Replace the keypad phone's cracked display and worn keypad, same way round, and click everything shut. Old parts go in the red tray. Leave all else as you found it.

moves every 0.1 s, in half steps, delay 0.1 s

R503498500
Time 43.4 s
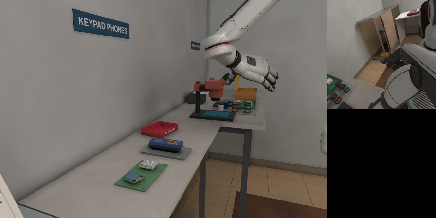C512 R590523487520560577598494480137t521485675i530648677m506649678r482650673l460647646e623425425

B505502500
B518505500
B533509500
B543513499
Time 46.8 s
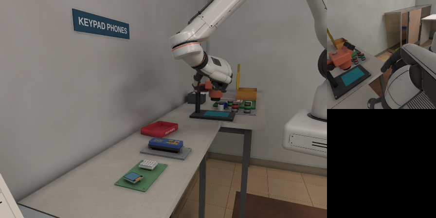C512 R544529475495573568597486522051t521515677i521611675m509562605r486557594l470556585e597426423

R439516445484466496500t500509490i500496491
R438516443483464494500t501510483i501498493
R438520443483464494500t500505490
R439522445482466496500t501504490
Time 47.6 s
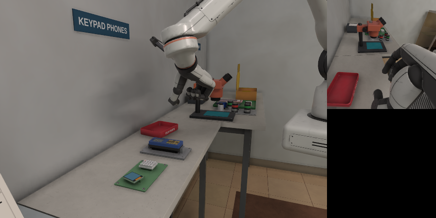C512 R515539449476588541572488569031t522530660i523602658m509562605r486557594l470556584e592430415

R442532451483466497500t501501496i500501500
R443536452484466496500
R450536459484470496500
R460536466486474497500
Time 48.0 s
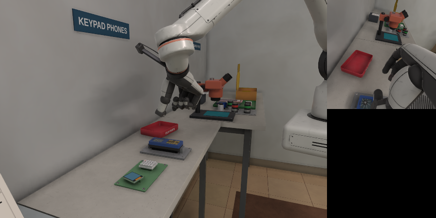C512 R502548436472593524552494585031t523531657i523603658m509562606r486557594l470556585e588433412

R473530476490478499500
R482524484492484500500
R490512493494490500500
R497504500
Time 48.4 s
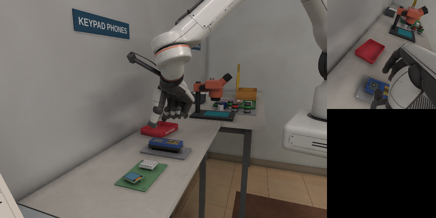C512 R496554431471595513540499592031t523531656i523603658m509562606r486557594l470556585e586435411

hold
hold
hold
hold
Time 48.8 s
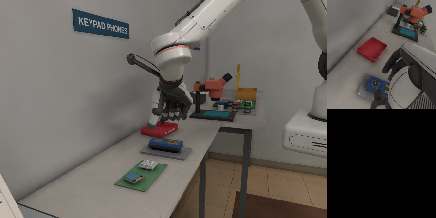C512 R495554431471595513539500592031t523531656i523603658m509562606r486557594l470556585e586435412

R503498500
R504496501
hold
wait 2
R510508501
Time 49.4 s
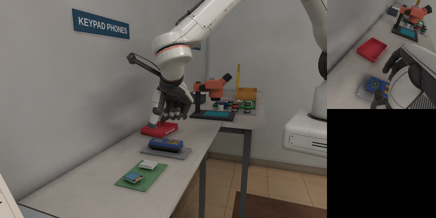C512 R496554431471595513539500592031t523531656i523603658m509562606r486557594l470556585e586434412

R518520504
R527534507
R527544507
R523546506
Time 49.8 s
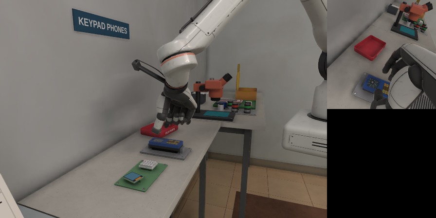C512 R500561432471595513539500592031t523531656i523603658m509562606r486557593l470556585e586435411

R514542503499500499500
R507532501
R504522501t500503498i500497498
R501512501t501508498i501491498
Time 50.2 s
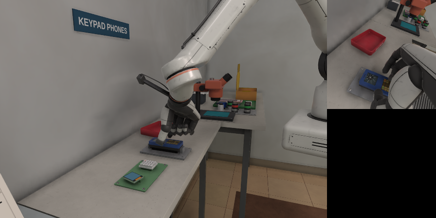C512 R502569432471595512539500592030t523531656i523602657m509562606r486557593l470556585e583437411

R501506501t502512499i502488499
Rt501509500i500495500
Rt500499500i500498499m500500499
R501504501t500506498i501492496m500500496r500501497l500500497
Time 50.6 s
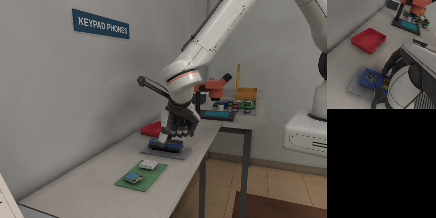C512 R502570432471595512539500592023t523535656i524597657m509562606r486557593l470556585e582438411

Rt501511496i503486494m500499495r500500496l500500496
R503502500t501514496i503485494m500500495r500500496
Rt502517494i503483494m500500495r499500496l501501496
Rm500500496r499500496
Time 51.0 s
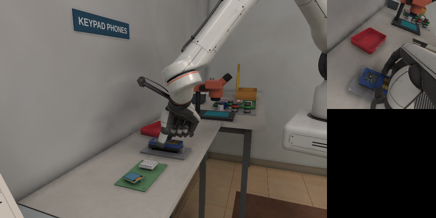C512 R502570433471595512539500592024t524534655i525596656m509562599r486557589l470556580e582438411

Rm500500496r500501496l501501497
Rt501517494m500500496r500501496l500501497
R501498501m500500496r500501496l500501497
R501492501m501500496r500501496l500501497
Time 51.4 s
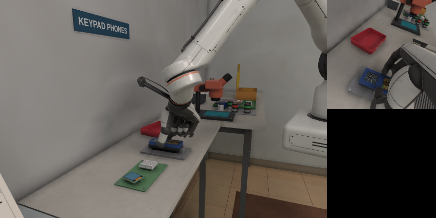C512 R502570433471595512539500592024t524534656i524596657m509562594r486558584l470558576e582438411

R501488501m501501496r500501497l500501497
R500484500
R501484499t501517493m500502498r499502498l500501498
R503492500
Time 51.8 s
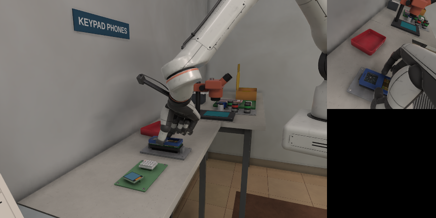C512 R502568432471595512539500592024t524534656i524596657m510563590r486559581l469559573e583437411

R503494500
R501494501
R501494501
R501494501
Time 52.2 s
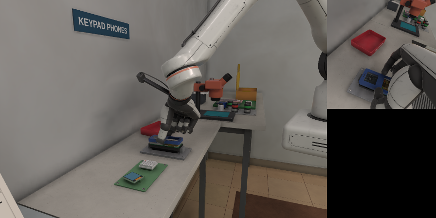C512 R502567433472595512539500592025t524534656i524596657m510564589r486560580l469559572e584436411

R503492500
R503492500
R503490500
R501488501
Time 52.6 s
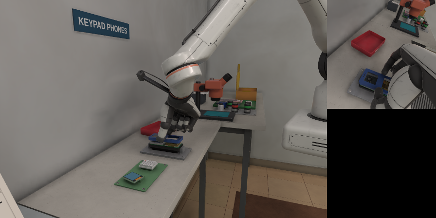C512 R502565433472595512539500592025t524534656i524596657m510564589r486560580l469559572e585436411

hold
hold
hold
R507490510
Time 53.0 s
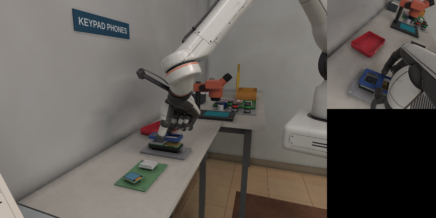C512 R502565433472595512539500592025t524534656i524596657m510564589r486560580l469559572e585435412

R514482523
R530484547
R540492568
R547498578
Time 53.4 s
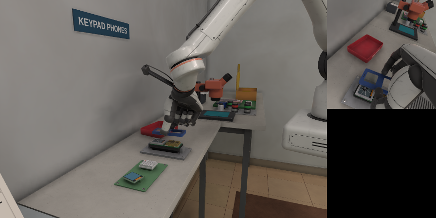C512 R507562442471595512539500592025t524534656i524596657m510564589r486560580l469559572e590431416

R545498576
R540500565
R531506551
R524520538
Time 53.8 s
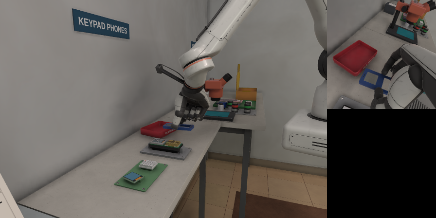C512 R515563456471595511539501592025t524534656i524596657m510564589r486560580l469559572e595427422

R518534530
R513546521
R508552514
R506544506
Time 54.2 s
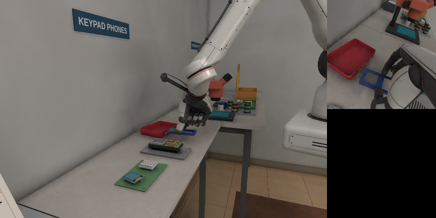C512 R518573461472595512539500592025t524534656i524596657m510564589r486560580l469559572e589431424

R503530500t501513495i501487495r500501499
R501516499t500505499i500496499r500501500
R503506500t500499500i500501500r500499500
Rr500499500
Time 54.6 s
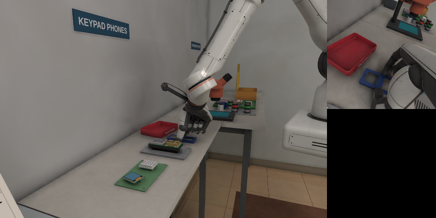C512 R518577462471595512539500592025t524534656i524596657m510564589r486560580l469559572e586433424

Rt500498500i500503500
Rt499497500i500503500
Rt497495503i499506501m500499502r500500502l500499502
Rt499497502m500499508r500499505
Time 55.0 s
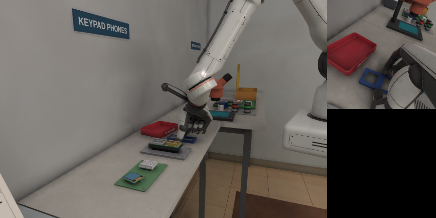C512 R518577462471595512539500592030t523530656i524600657m510564590r486559580l469559572e586433424

Rt500500501i499503501m500497511l500499506
R500496500t501502499m499498510r500498509l502496506
R500482500m499500507l501498508
R501464499t501504497i501497498m499501505r500499508l501499507
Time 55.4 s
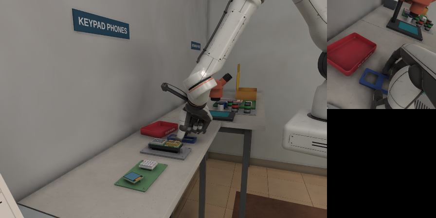C512 R518576462471595512539500592030t523531657i523603658m509561602r486557589l470555580e587433424

R500452492t500502499i500498499m500501503
R496450482t500503499i500496499m500500499r500501500l501500500
R490458467t500503499m500500501r500500501l501500500
R484472453t500502499i500498499m501500500r499500500
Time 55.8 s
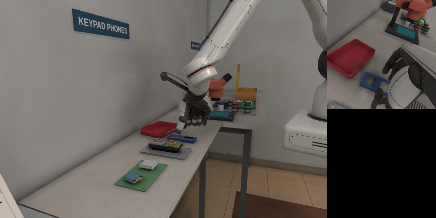C512 R517566457471595512539500592025t523534655i523599657m509562604r486557593l470556583e593428422

R479486434t500499499m500500502r500500501l500500501
R475496421t501500500
R473502417
R475504421
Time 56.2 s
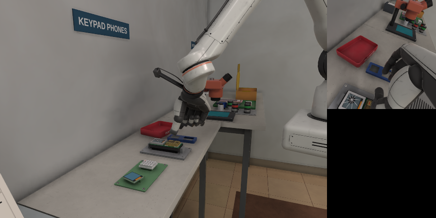C512 R511565441472595513539499592025t524534655i524598656m509562606r486557593l470556584e590431415

R479510436t500501500
R486518455497498500500
R493522476
R499522493t500503500i500498500
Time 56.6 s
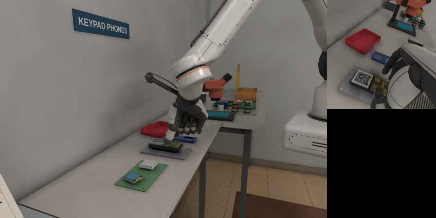C512 R508568430472595513539499592024t524535655i524598656m509562606r486557594l470556584e586435410

R501516499t500505500i500496501
R501508501i500496501
Rt501503500i501495500
Ri501494500
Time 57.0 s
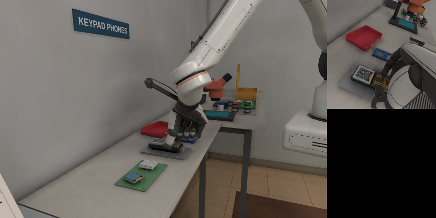C512 R507571430472595512539500592017t524540655i524594657m509562606r486557594l470556584e585436410

R503498500t500497500i501494500
Rt500498499i500499499
Rt500502499i500498498m500500499r500500499l500500499
Rt500505498i500495497m500499495r500500496l501500496
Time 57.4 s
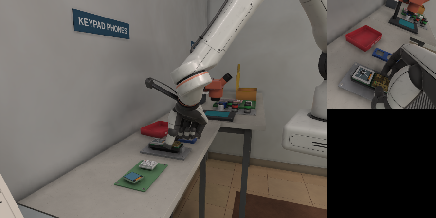C512 R508571430472595512539500592017t524538654i525592657m509562605r486557593l470556584e585436410

Rt500506498i501494497l501501496
R501496501m500500495r500500496l501501496
R501486501t500507498i501492497m500500495r500500496l501501496
R500474506r500500496
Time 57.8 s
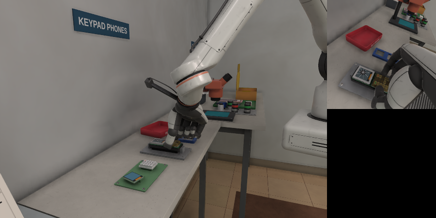C512 R507570430472595512539500592017t524539654i525591656m509561599r486557588l470557579e585435410

R497470525500496497500t501507498i501493498m500500496r499501496l500501497
R492474548500492494500m500500496r499501496l500501497
R486484574499490493500
R482492589497486492500m501500496r500501496l500501497
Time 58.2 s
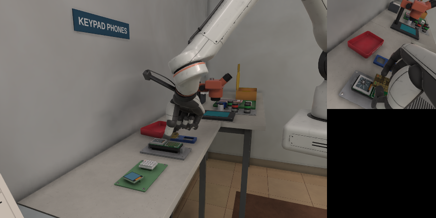C512 R505565440475596510534499594017t524539655i525591656m509561594r486558583l470558575e588433415

R480496599497484489500
R479496603497484489500m500501497r500502498l500501498
R479498603499486490500
R477498602500486492500m500502498r499502499
